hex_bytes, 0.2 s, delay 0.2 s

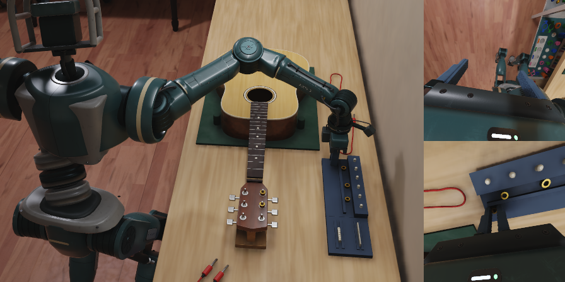R 338 1092 1194, 0 100 0, -11 0 -99, 13. L -590 775 1560, 0 100 0, 96 0 -28, 110. Base. Camera 1119, -2 65 76, 100 2 0

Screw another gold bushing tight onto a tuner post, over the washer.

7748D471A7FF8007F1FF9800800800800800800000800800800
